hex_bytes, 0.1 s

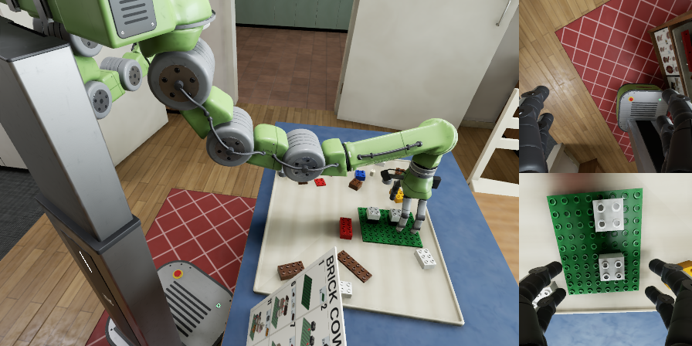R 408 651 602, 1 100 0, 17 0 99, 101, tips 18 -58 147, 18 59 147, -18 58 147, -18 -59 147. L -348 582 1234, 0 100 0, 81 0 -59, 126, tips 18 74 147, 18 -74 147, -18 -74 147, -18 74 147. Base. Camera 1580, 1 65 76, 100 -1 0

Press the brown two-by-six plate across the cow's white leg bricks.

85778B7CB7FB7F888E4EF80081D8058007BF7F98007C97FD8008417FA800800800800800800000800800800800800800800800800800800800800800800
